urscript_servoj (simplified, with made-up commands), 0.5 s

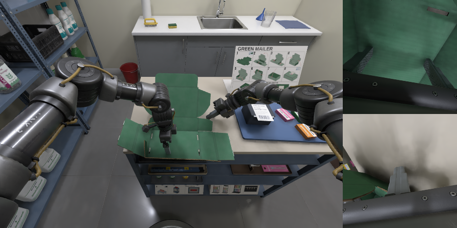R joints 81 26 -123 52 -22 46 -37, 659 -206 905, 3 66 -75, -4 -75 -66, 0. L joints 89 1 -118 82 -55 4 80, 512 11 896, 0 -11 -99, 100 -5 0, 109. Torso joints 827. Base. Head 0 48. Camera 125 0 1521, 67 0 -74, 0 -100 0
right: servoj([1.4185, 0.4491, -2.1460, 0.8998, -0.3902, 0.7978, -0.6409])
right: rq_move(255)
left: servoj([1.5447, 0.0195, -2.0673, 1.4343, -0.9623, 0.0619, 1.3913])
left: rq_move(2)
set_torso([0.827])
set_base([0.000, 0.000, 0.0000])
set_head([-0.0014, 0.8389])

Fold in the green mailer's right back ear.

right: servoj([1.4372, 0.5549, -2.1162, 1.1242, -0.3938, 0.6493, -0.6384])
right: rq_move(254)
left: servoj([1.5219, 0.0161, -2.0784, 1.4121, -0.9448, 0.0600, 1.3727])
left: rq_move(1)
set_torso([0.826])
set_base([0.000, 0.000, -0.0003])
